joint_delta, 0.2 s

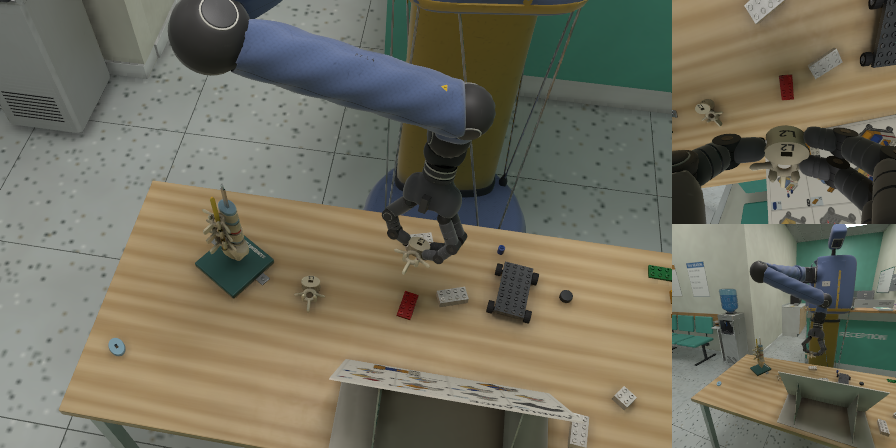R joints 89 30 -117 125 -78 -32 122, 611 -152 211, 29 -14 -95, 44 90 0, 33, tips 0 -28 158, 15 28 160, -15 26 159. Torso joints 858. Base. Camera 1377 -249 1415, -56 -5 -83, -6 100 -1

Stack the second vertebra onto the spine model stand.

R527568488538501505479485t500506497i500492497m500495498 T499 B500500500
